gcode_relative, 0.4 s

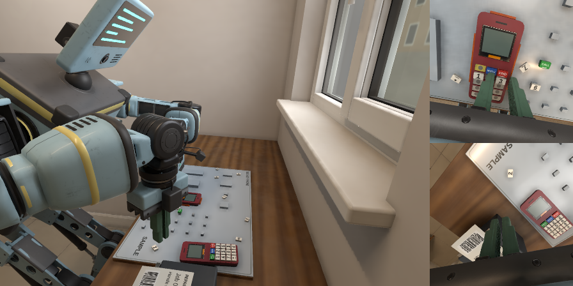R 477 -289 114, 0 0 -100, 52 86 0, 6. L 430 -26 39, 0 0 -100, -2 -100 0, 22. Base. Camera 613 -682 460, -8 94 -34, 99 10 4

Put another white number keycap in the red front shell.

T1 G91 G1 X0.0 Y0.0 Z0.0 A0.0 B0.0 C0.0 S7.8
T2 G91 G1 X0.2 Y0.1 Z3.6 A-0.1 B0.1 C0.0 S29.3
